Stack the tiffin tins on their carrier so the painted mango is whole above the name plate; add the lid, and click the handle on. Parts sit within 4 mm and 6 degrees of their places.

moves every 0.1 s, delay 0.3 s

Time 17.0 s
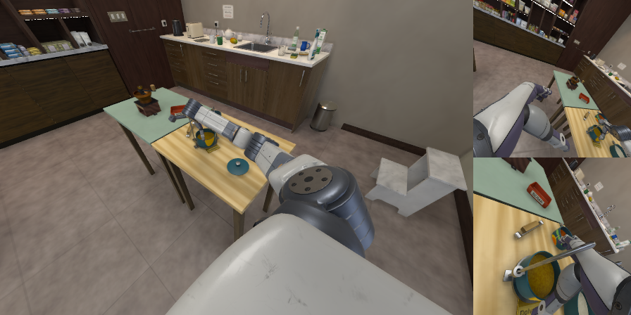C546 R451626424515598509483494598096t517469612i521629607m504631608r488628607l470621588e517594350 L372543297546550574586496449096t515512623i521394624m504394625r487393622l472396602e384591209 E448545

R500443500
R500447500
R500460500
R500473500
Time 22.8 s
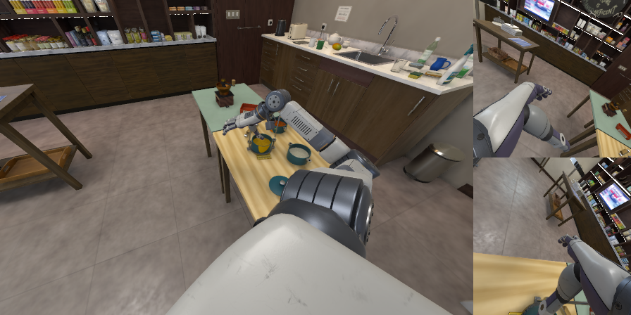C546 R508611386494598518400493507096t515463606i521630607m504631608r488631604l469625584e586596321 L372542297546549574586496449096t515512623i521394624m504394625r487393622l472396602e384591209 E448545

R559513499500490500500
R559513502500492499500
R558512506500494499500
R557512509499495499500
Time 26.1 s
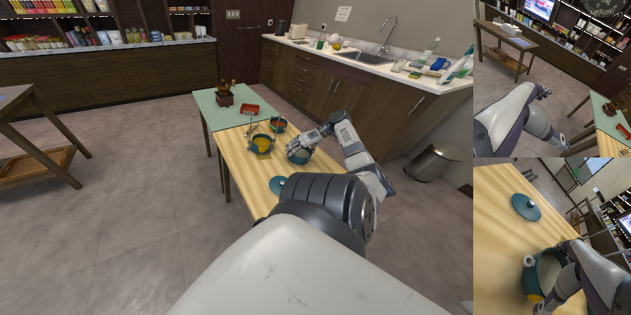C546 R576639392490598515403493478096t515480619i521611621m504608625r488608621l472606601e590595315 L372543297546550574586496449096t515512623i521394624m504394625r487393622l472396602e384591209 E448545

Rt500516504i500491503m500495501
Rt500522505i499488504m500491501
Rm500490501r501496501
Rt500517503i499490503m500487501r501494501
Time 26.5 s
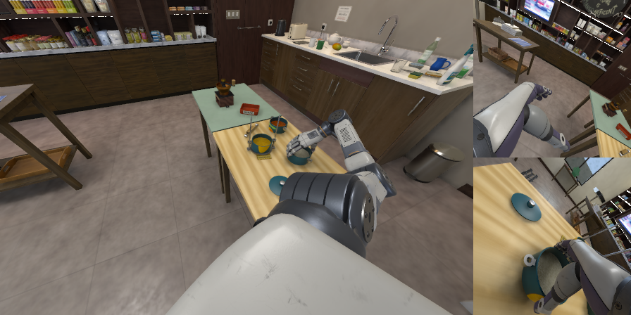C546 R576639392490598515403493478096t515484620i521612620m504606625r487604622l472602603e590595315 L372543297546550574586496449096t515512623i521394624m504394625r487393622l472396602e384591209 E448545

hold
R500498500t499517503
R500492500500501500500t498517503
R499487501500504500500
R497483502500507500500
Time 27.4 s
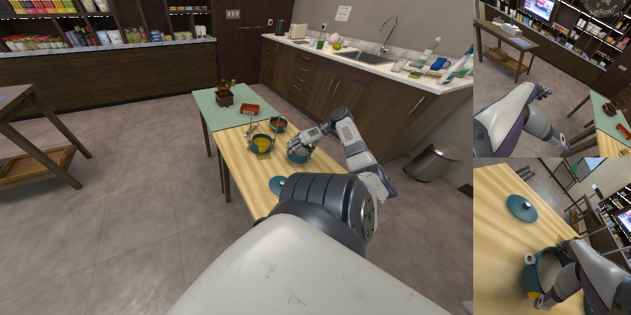C546 R575635392491598516402494483096t516488622i521609622m503607625r487604621l472602603e591595314 L372543297546550574586496449096t515512623i521394624m504394625r487393622l472396602e384591209 E448545

R494472504500520500500
R493470505500520500500
R494471504500521500500e505499491
R494470504500520500500t496516503
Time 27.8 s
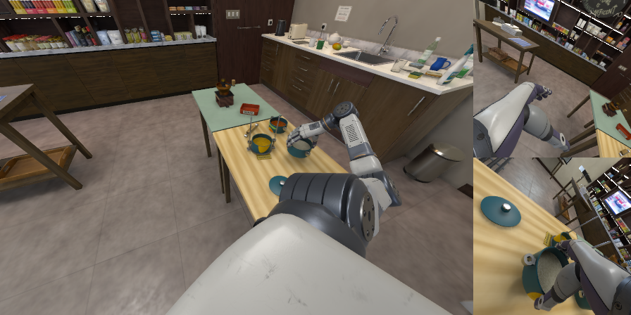C546 R574626393494598518400493505096t516487622i522608622m504607626r487604621l472602603e592597309 L372542297546550574586496449096t515512623i521394624m504394625r487393622l472396602e384591209 E448545

R494470504500520500500
R494469504501520500500
R493470504500520500500
R493469504500520500500
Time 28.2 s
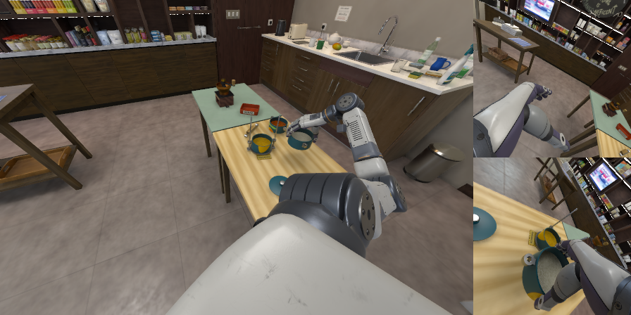C546 R571613396500598518407494536096t515487622i522608622m504607626r487604621l472602603e594596306 L372542297546550574586496449096t515512623i521394624m504394625r487393622l472396602e384591209 E448545

R492468505500520500500
R492467505500520500500
R490467505500521500500
R488467505500521500500t499516503m501488501
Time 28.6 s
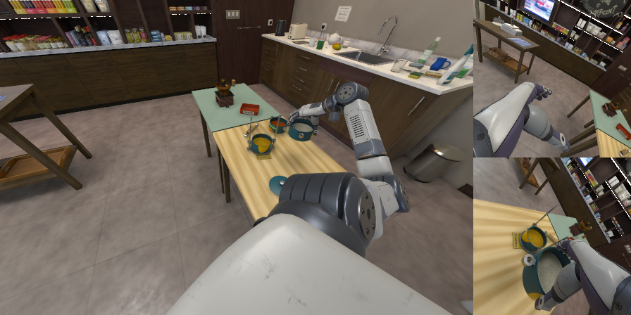C546 R569603397505598518418494557096t514487622i522608622m504607626r487604621l472602603e595595306 L372543297546550574586496449096t515512623i521394624m504394625r487393622l472396602e384591209 E448545

R485468505501520500500
R481469506501520500500
R475476507500520500500
R467484509500521500500e497477522
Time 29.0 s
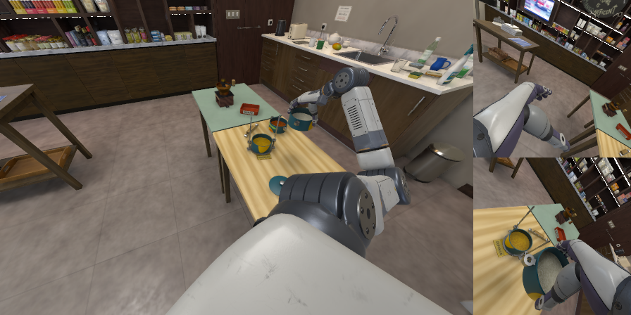C546 R565588399510598515440494580096t514487622i522608622m504607626r487604621l472602603e595589312 L372542297546550574586496449096t515512623i521394624m504394625r487393622l472396602e384591209 E448545

R463494511500520500500
R461500513500520500500
R461504514500520500500t498514502i498492502m501487501r501495501
R460505516500521500500
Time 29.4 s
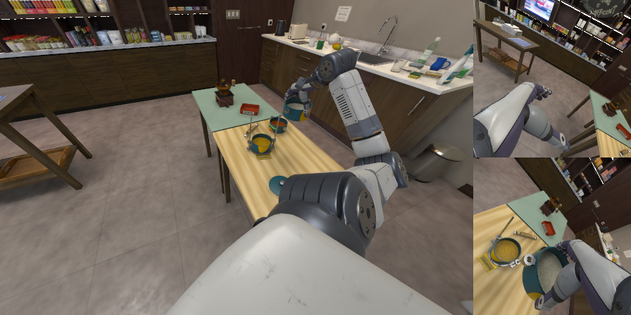C546 R556580402514598513461493592096t515487622i522608622m504607626r487604621l472602603e594584318 L372542297545550574586496449096t515512623i521394624m504394625r487393622l472396602e384591209 E448545

R462506516500519500500
R466505515501517500500
R474504511501513501500
R481502508501510501500
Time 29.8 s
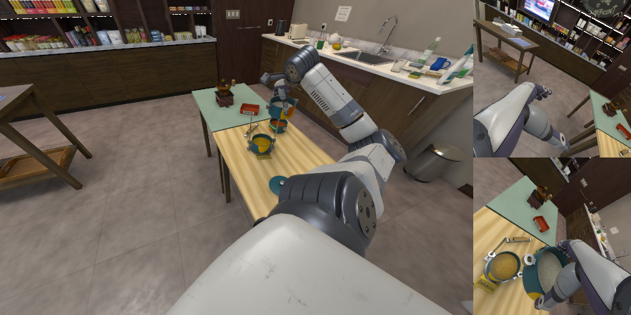C546 R539582408517598508492494599096t515488622i521608622m504607625r487604621l472602603e588570332 L372543297545550574586496449096t515512623i521394624m504394625r487393622l472396602e384591209 E448545

R489501505500506501500
R494500502500503500500
R497500501
hold
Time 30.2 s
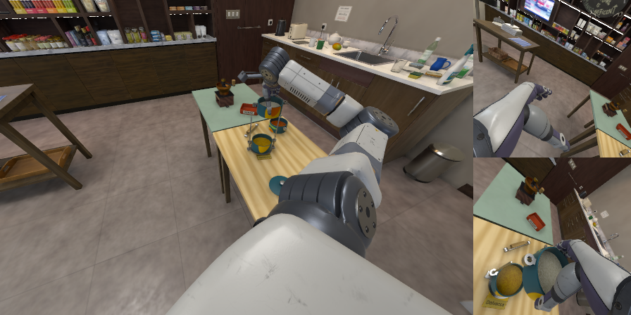C546 R530583412518598506507493599096t515487621i521608622m504606625r487603622l472602603e584564338 L372543297546550574586496449096t515512623i521394624m504394625r487393622l472396602e384591209 E448545

hold
hold
R500506500
R500513500499501500500
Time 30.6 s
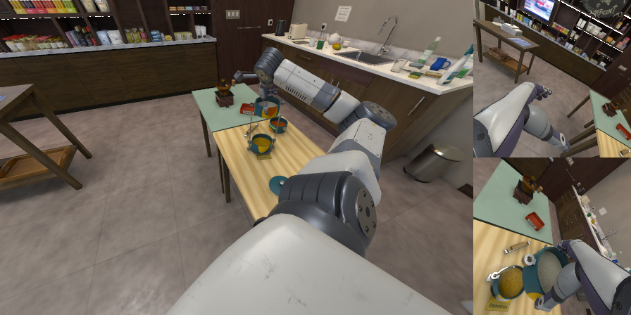C546 R528584413518598505510493599096t515487621i521607622m504606625r487603622l472602603e583562339 L372543297546550574586496449096t515512623i521394624m504394625r487393622l472396602e384591209 E448545

R500520500
R500522500
R500522499t497514503i500493503r501494502
R500519500
R500516500
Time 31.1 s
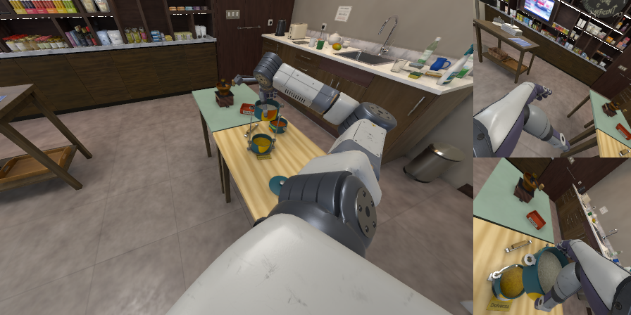C546 R528588413518598504511494599096t515487621i521607622m504606625r487603622l472602603e583562339 L372543297546550574586496449096t515512623i521394624m504394625r487393622l472396602e384591209 E448545

R500514500i499493502m500489501r501496501
R500513499
R500514499
R500518500
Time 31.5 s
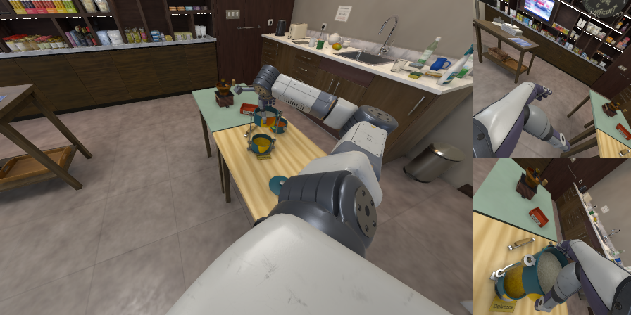C546 R528596413518598504511494599096t515486621i522608622m504605626r487603622l472602603e584564338 L372543297546550574586496449096t515512623i521394624m504394625r487393622l472396602e384591209 E448545

R500523500
R500530500
R500535499e501507498
R500536500
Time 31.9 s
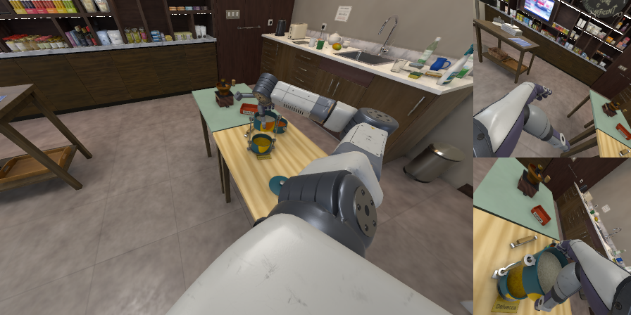C546 R528604413518598504511494599096t515486621i521608622m504606626r487603622l472602603e585565337 L372543297546550574586496449096t515512623i521394624m504394625r487393622l472396602e384591209 E448545

R500532500
R500525500
R500519499
R500512500
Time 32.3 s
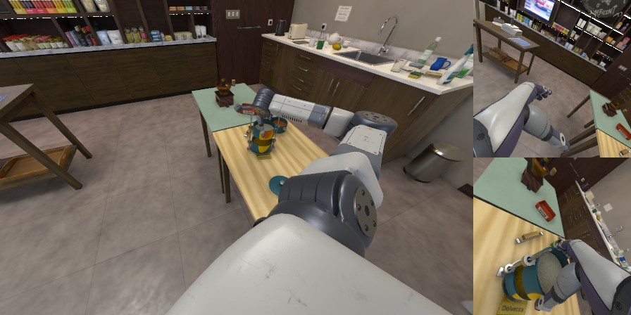C546 R528615413518598504511494599096t515486621i521608622m504606626r487603622l472602603e585566337 L372542297545550574586496449096t515512623i521394624m504394625r487393622l472396602e384591209 E448545

R500507500
R500503500
hold
hold
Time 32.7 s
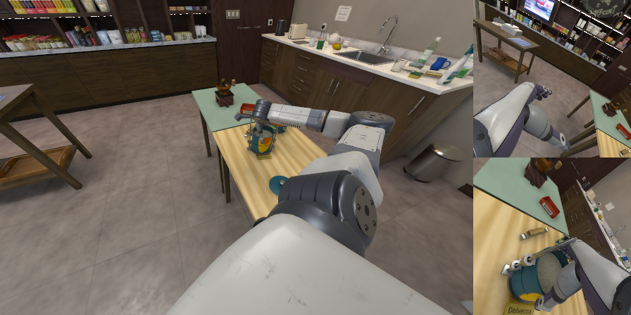C546 R528624413518598504511494599096t515486621i521608622m504606626r487603622l472602603e584566337 L372542297546550574586496449096t515512623i521394624m504394625r487393622l472396602e384591209 E448545

Rt499515503m501488501r500495501
hold
Rt499507502i500496501m500494501r500498501
Rt499500500i500499500m499500500r501500500
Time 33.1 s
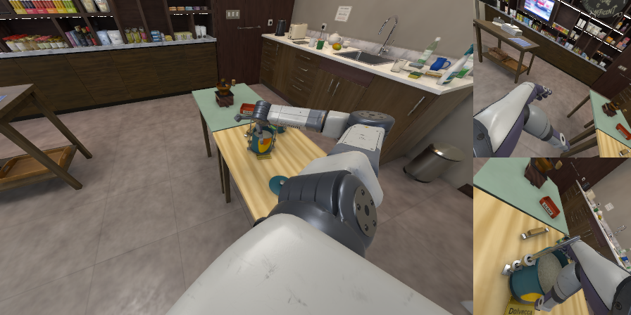C546 R528625413518598505511493599096t515487621i521608622m504606626r487603622l472602603e584565338 L372542297546549574586496449096t515512623i521394624m504394625r487393622l472396602e384591210 E448545

Rt499498499i500502499m500502499r501502500l500502499
Rt499496498i500504498m500504498r500504498l500505497
R500496500t499493496i500510493m501512492r500517491l500512492
R500488500t502482488i500518486m501519486r500524484l499516487
R500477500t502483488m500514489r501518487l499513489
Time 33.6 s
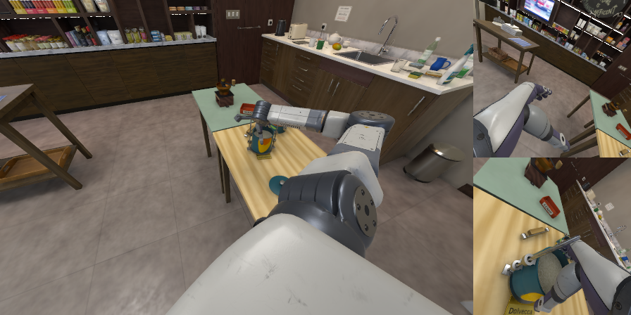C546 R528625413518598504511494599096t515484620i521611621m503609625r487605622l472604602e584565338 L372542297546550574586496449096t515512623i521394624m504394625r487393622l472396602e384591209 E448545

R500467500t499488490i500510493m500512491l499507493
R500457500t499496495i500504498m500506495r500505496l498507492
R500449500
R510450501501501504500
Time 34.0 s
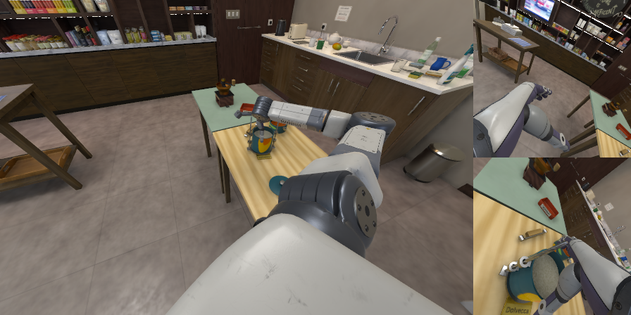C546 R529619413518598504511494599096t517466609i521627608m504625612r488627608l471619590e585566337 L372542297546550574586496449096t515512623i521394624m504394625r487393622l472396602e384591209 E448545

R529462503501502511500e512524481
R548478506502503517500e517536470
R559489511503504519500
R559501517503504518500
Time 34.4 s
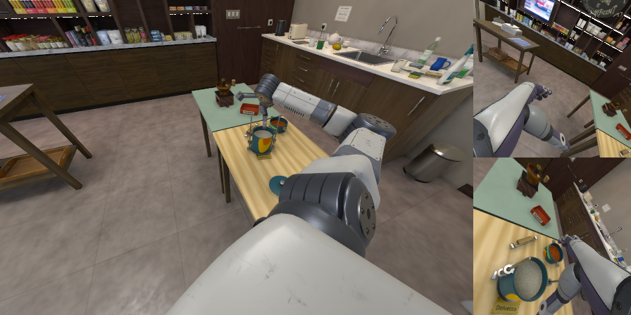C546 R533599413512599505512493599096t516464606i521630607m504630608r488631605l469625584e587571334 L372543297546549574586496449096t515512623i521394624m504394625r487393622l472396602e384591209 E448545

R553511524503504517500
R544521531503504515500
R535527536503505513500e496508500
R526532541503505511500e493500509
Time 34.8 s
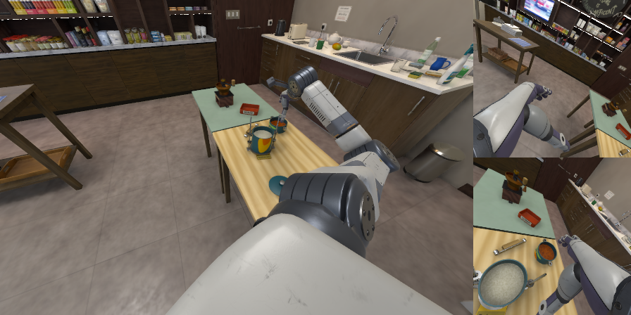C546 R551597418490599508518494598096t516464606i521630607m504630608r488631605l469625584e590582325 L372542297546549574586496449096t515512623i521394624m504394625r487393622l472396602e383591209 E448545

R515534544503505509500
R504535546503504507500
R495534547502504505500
R491529544502504504500
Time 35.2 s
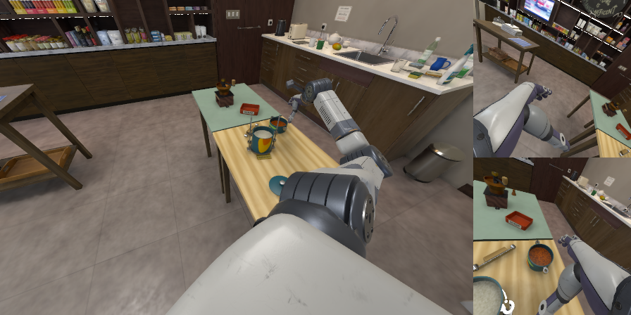C546 R564608433473596512525495597096t516464606i521630607m504630608r488631605l469625584e588587324 L372542297545550574586496449096t515512623i521394624m504394625r487393622l472396602e383591209 E448545

R490522537502504502500
R491516529502503501500
R493511521501503500500
R494506515
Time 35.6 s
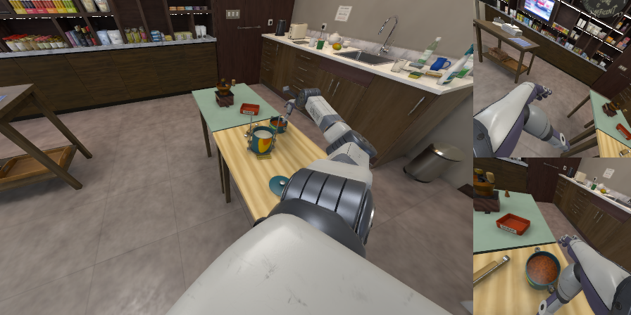C546 R562620450466593515530495595096t516464606i521630607m504630608r488631605l469625584e581582335 L372542297545550574586496449096t515512623i521394624m504394625r487393622l472396602e384591209 E448545

R496503509
R498502504
hold
R500500500
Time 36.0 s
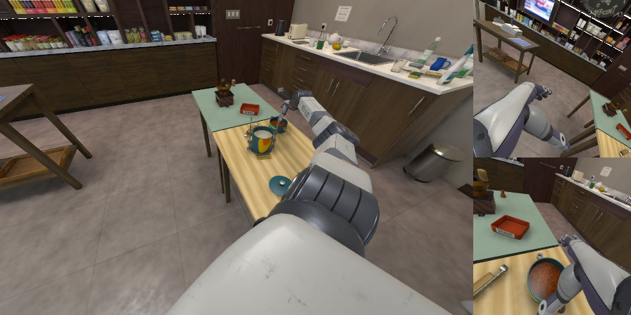C546 R559625458466593517533494594096t516464606i521630607m504630608r488631605l469625584e571579344 L372542297545550574586496449096t515512623i521394624m504394625r487393622l472396602e384591209 E448545

hold
hold
hold
R500506501t500505505i500494505m500495505r500494505l502496505
R500513501501500501500
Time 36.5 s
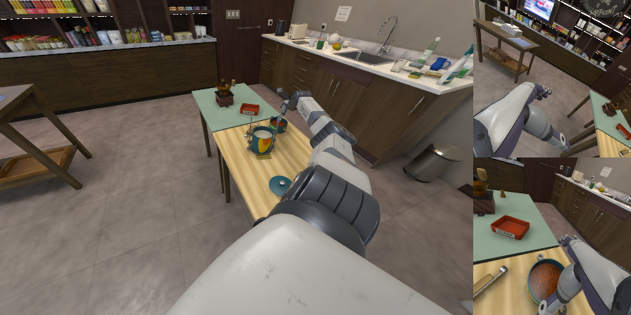C546 R559625458467593517533494594096t516464606i521630607m504630608r488631605l469625584e570579344 L372542297546550574586496449096t515512623i521394624m504394625r487393622l472396602e384591209 E448545

R499522501m500495504r500494505l502495505
R500526501501501500500t500503502i500495504m500494504r500494504l501495505
R499525501t500502502i500495504m500494504r500494504l501496504
R500521500t500503502i500495504m500495504r500494504
R500515500t500503502i500495504m500495504r500495503l500497503
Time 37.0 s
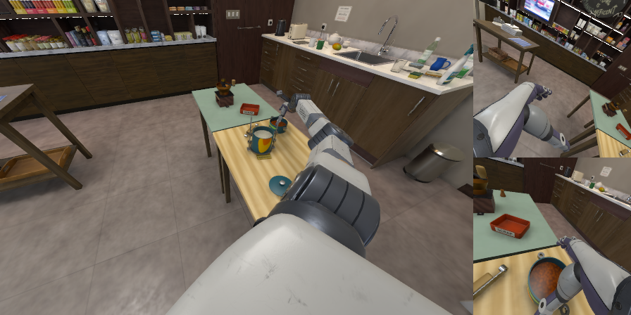C546 R559629459466592518533494594096t515468611i521624612m504626613r488625610l471621589e569582344 L372542297546549574586496449096t515512623i521394624m504394625r487393622l472396602e384591209 E448545

R500510500t500503502i500495504m500495504r500496503l500496504
R500505500t500503502i500494504m500495504r500496503l500496504
Rt499504502i500493504m500494503r500496503l500495504
Rt500505503i500492504m500494503r500495503l500495504
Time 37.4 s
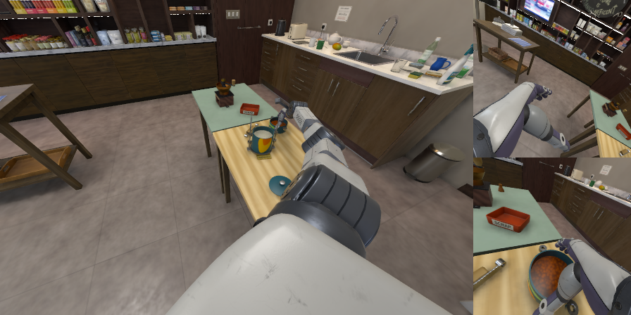C546 R559638459466592519534493594096t516472614i521618617m504618618r488617615l472616594e564586345 L372542297546550574586496449096t515512623i521394624m504394625r487393622l472396602e384591209 E448545

Rt500505503i500493504m500494503r500495503l500496503
Rt500504503i500499500m500495503r500495503l500496503
Rm500495502r500495502l500493504
Rt500499499m500495501r500495501l500494504
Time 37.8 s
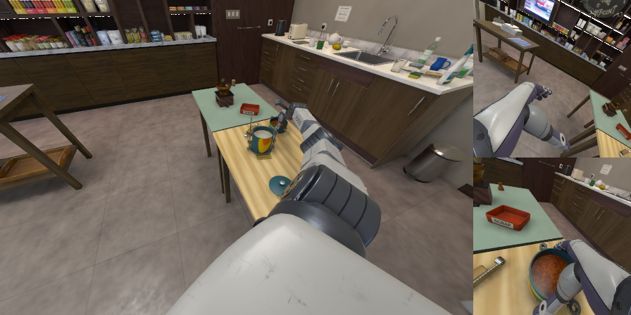C546 R559639459466592519534493594096t515477617i521611622m504612622r488613618l472610598e564586345 L372542297546550574586496449096t515512623i521394624m504394625r487393622l472396602e384591209 E448545

Rm500495501r500495501
Rt500507502i500498500m500499500
Rt500516505i499494502m500498500
Rt500524507i499490504m500495501
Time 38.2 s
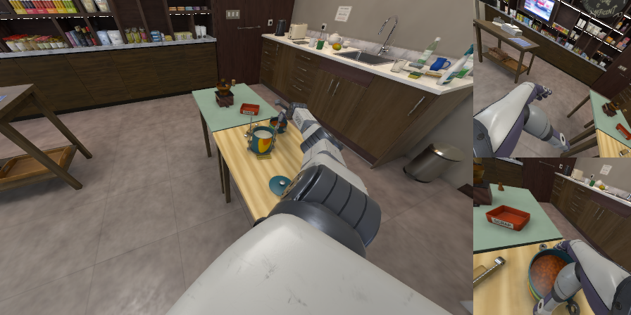C546 R559639459466592519534493594096t515479618i521610622m504606625r488606621l472603603e564586345 L372542297546549574586496449096t515512623i521394624m504394625r487393622l472396602e384591209 E448545

Rt499520505i499489504m500491502r500495501
Rm500489502
Ri500487503m500489501
Rt498516503
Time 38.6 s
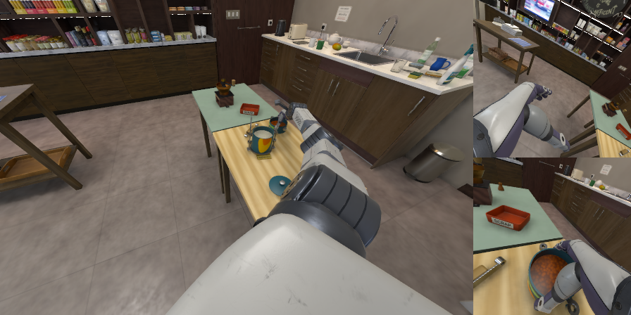C546 R559639459466592519534493594096t516487621i521610622m504607625r488605621l472602604e564586345 L372542297546549574586496449096t515512623i521394624m504394625r487393622l472396602e384591210 E448545

R500498500
R500492500499499500500
R499483498500497500500
R498474495500493500500
R498466491500489500500
R497459489500486500500t497514503m501489501r501494501
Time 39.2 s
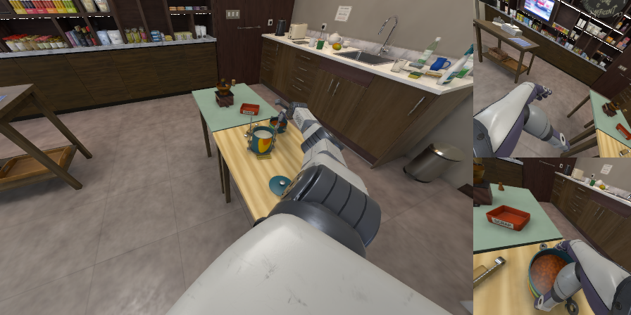C546 R559638459466592518533494594096t516487622i521608622m504607625r487604622l472602604e565585345 L372542297546550574586496449096t515512623i521394624m504394625r487393622l472396602e384591209 E448545

R496453487500483500500
R495449486500481500500e516477497
R495446486500480500500
R494446485500480500500
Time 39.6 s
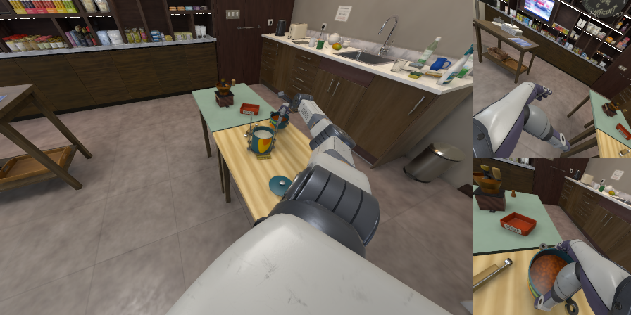C546 R558626456464592514521494598096t516487622i521607622m504606625r487604622l472602604e571581343 L372542297546549574586496449096t515512623i521394624m504394625r487393622l472396602e384591209 E448545

R493447484500480500500
R492449483499480500500t498514503m500489501r501493501
R491451481499480500500
R488454478500480500500
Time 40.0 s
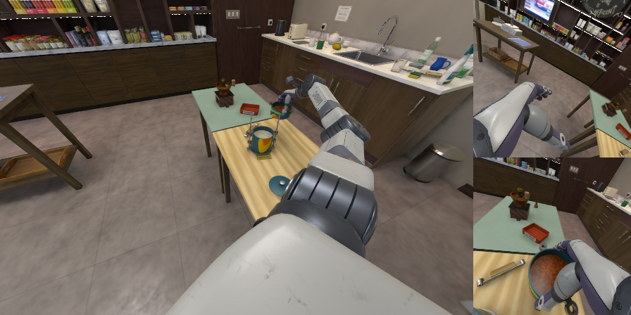C546 R556606450462593504495493600096t515486621i521607622m504606625r488604622l472602604e576572343 L372542297546549574586496449096t515512623i521394624m504394625r487393622l472396602e384591209 E448545

R484461473500480501500
R479470468499480501500
R475482465499480500500
R471494463500480500500
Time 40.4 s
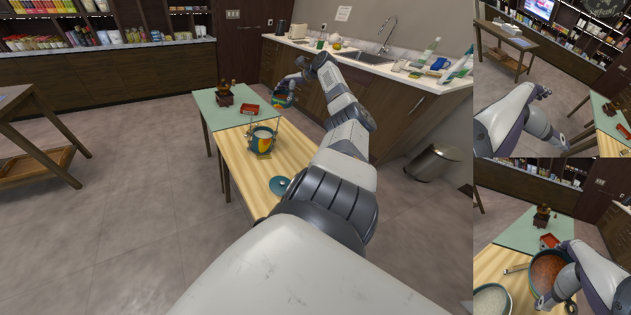C546 R551585441463593493465494593096t515486621i521607622m504606625r488604622l472602604e576563344 L372542297546550574586496449096t515512623i521394624m504394625r487393622l472396602e384591209 E448545

R470504463500481500500
R471510464499481500500e500523494
R473512467499482500500e501518494
R477511471499484500500
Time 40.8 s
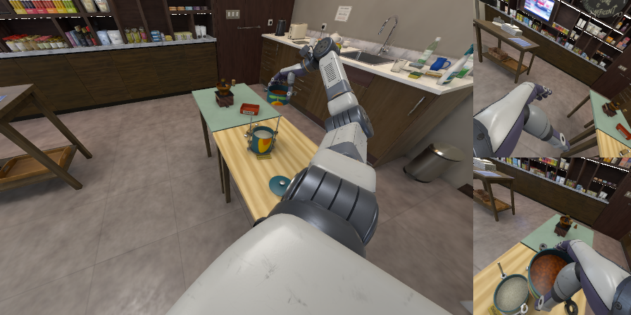C546 R541578427466593483441493580096t515486621i521607622m504606625r488604622l472602604e576571343 L372542297546550574586496449096t515512623i521394624m504394625r487393622l472396602e384591209 E448545

R482508478499488500500
R487505485499492500500
R492503491500495501500t499513502m500488501r501493502
R496502495500497501500
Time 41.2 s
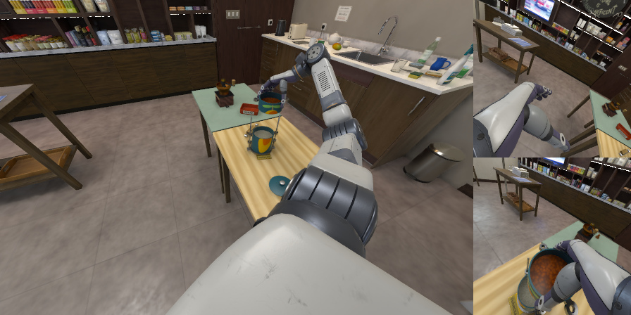C546 R533582416471593476425494566096t515486621i521607622m504606625r488604622l472602604e576576341 L372542297546550574586496449096t515512623i521394624m504394625r487393622l472396602e384591209 E448545

hold
hold
hold
hold
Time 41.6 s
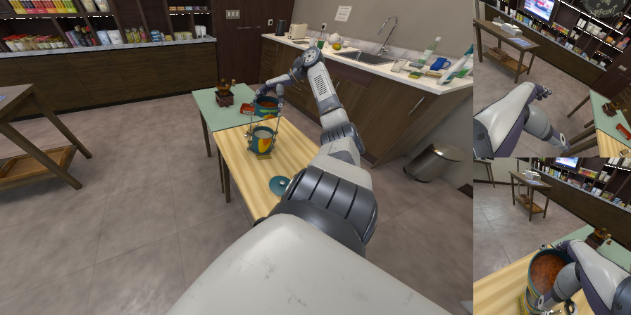C546 R529584411473593474420494559096t516487622i521607622m504606625r488604622l472602604e576578341 L372542297546550574586496449096t515512623i521394624m504394625r487393622l472396602e384591209 E448545

R500506500500500499500
R500513500500499499500
R500519500499499499500
R500520500499499499500
R500520499t497513503m500489502
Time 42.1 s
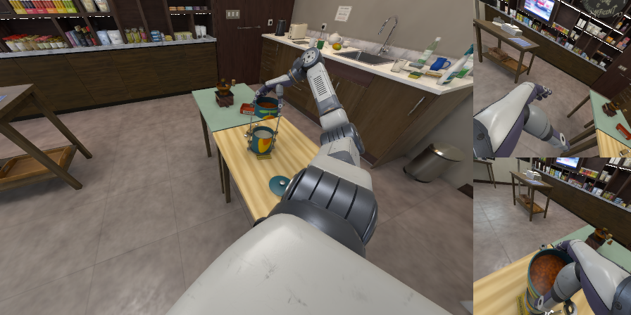C546 R529585411474593473420494559096t516487621i521606623m504606625r488603622l472602604e576579341 L372542297546550574586496449096t515512623i521394624m504394625r487393622l472396602e384591209 E448545

R500519499
R500516500
R500514500
R500513500
